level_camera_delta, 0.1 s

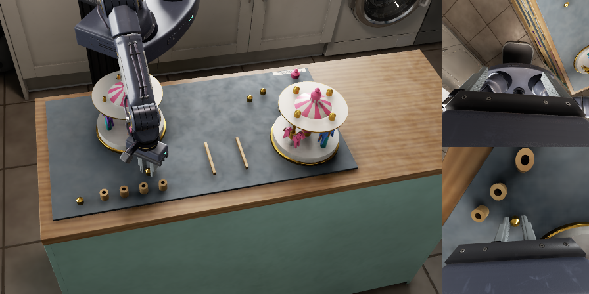R -141 1251 956, 0 100 0, -90 0 45, 23. L 70 853 1594, 0 100 0, -43 0 -90, 110. Base. Camera 1276, 4 76 64, 100 -6 0

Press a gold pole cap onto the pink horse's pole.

R500500500500500500477 L500500500500500500500 B500500500
